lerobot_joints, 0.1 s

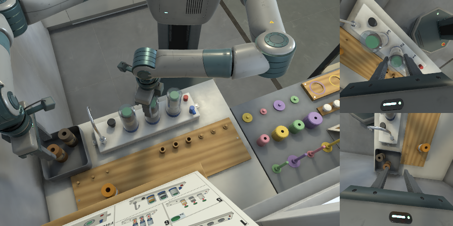R joints 108 44 -96 69 100 -100 93, 706 -403 242, 0 0 -100, 93 38 0, 55. L joints 101 2 -95 96 -80 84 -13, 512 -117 131, 0 0 -100, -96 28 0, 57. Torso joints 595. Base. Camera 933 -56 964, -43 1 -90, -1 100 1
{"right_j1.pos": 107.8, "right_j2.pos": 43.9, "right_j3.pos": -96.0, "right_j4.pos": 68.8, "right_j5.pos": 99.5, "right_j6.pos": -100.2, "right_j7.pos": 92.8, "right_grip.pos": 43, "left_j1.pos": 101.3, "left_j2.pos": 1.9, "left_j3.pos": -95.2, "left_j4.pos": 95.9, "left_j5.pos": -79.5, "left_j6.pos": 84.2, "left_j7.pos": -13.5, "left_grip.pos": 45, "t1.pos": 594.7, "forward.pos": 0.0, "left.pos": 0.0, "turn_left.pos": 0.0}

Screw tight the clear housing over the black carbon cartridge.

{"right_j1.pos": 107.8, "right_j2.pos": 43.9, "right_j3.pos": -96.0, "right_j4.pos": 68.9, "right_j5.pos": 99.5, "right_j6.pos": -100.2, "right_j7.pos": 92.9, "right_grip.pos": 43, "left_j1.pos": 99.3, "left_j2.pos": 2.1, "left_j3.pos": -92.9, "left_j4.pos": 96.1, "left_j5.pos": -81.3, "left_j6.pos": 86.6, "left_j7.pos": -51.5, "left_grip.pos": 36, "t1.pos": 594.7, "forward.pos": 0.0, "left.pos": 0.1, "turn_left.pos": 0.0}
